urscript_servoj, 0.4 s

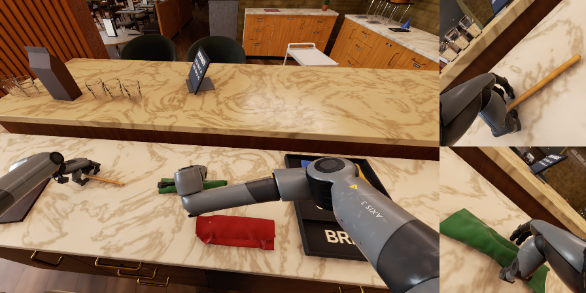R joints 69 14 -97 89 28 -74 107, 504 144 27, 0 0 -100, 100 3 0, 64, tips 17 7 124, 27 87 125, 6 87 125, -16 87 121. L joints 5 69 -17 70 92 -39 -31, 512 610 1, 0 1 -100, -99 14 0, 11, tips 17 -27 108, 26 -66 109, 6 -44 75, -13 -40 67. Torso joints 808. Base. Head 6 46. Camera 131 8 644, 69 7 -72, 10 -100 0
servoj([1.1968, 0.2427, -1.6895, 1.5608, 0.4908, -1.2984, 1.8602]) # right
rq_move(85) # right
set_thumb([0.017, 0.007, 0.124]) # right
set_index([0.027, 0.087, 0.125]) # right
set_middle([0.006, 0.087, 0.125]) # right
set_ring([-0.016, 0.087, 0.121]) # right
servoj([0.0914, 1.2068, -0.2969, 1.2231, 1.6100, -0.6720, -0.5398]) # left
rq_move(225) # left
set_thumb([0.017, -0.027, 0.108]) # left
set_index([0.026, -0.066, 0.109]) # left
set_middle([0.006, -0.044, 0.075]) # left
set_ring([-0.013, -0.040, 0.067]) # left
set_torso([0.808])
set_base([0.000, 0.000, 0.0000])
set_head([0.0982, 0.7992])

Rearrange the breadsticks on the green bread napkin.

servoj([1.1940, 0.2380, -1.6915, 1.5513, 0.4889, -1.2936, 1.8596]) # right
set_thumb([0.017, 0.006, 0.124]) # right
set_middle([0.006, 0.087, 0.124]) # right
servoj([0.0996, 1.1982, -0.2996, 1.2096, 1.6100, -0.6735, -0.5492]) # left
rq_move(224) # left
set_index([0.025, -0.065, 0.109]) # left
